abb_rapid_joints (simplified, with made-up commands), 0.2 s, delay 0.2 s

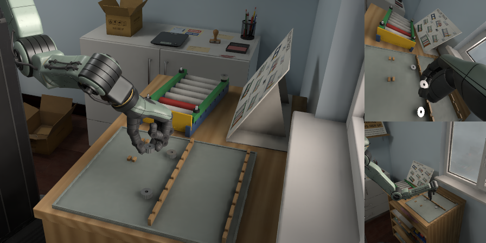R joints 17 27 80 38 -100 -75, 644 -36 113, 1 2 -100, 38 92 2, 20, tips 19 35 148, 31 75 150, 8 75 150, -13 51 67. Torso joints 758. Base. Camera 1153 -718 668, -45 74 -49, 84 54 4
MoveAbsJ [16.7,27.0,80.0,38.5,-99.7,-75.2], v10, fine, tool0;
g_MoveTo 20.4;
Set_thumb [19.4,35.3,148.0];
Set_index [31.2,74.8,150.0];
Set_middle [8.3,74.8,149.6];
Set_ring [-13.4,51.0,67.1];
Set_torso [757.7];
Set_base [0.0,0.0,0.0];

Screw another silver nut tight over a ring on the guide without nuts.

MoveAbsJ [8.5,21.3,91.9,39.1,-103.5,-69.3], v300, fine, tool0;
g_MoveTo 5.8;
Set_thumb [21.2,51.8,143.4];
Set_index [29.0,65.6,147.6];
Set_middle [8.0,67.4,146.9];
Set_ring [-13.3,51.0,67.0];
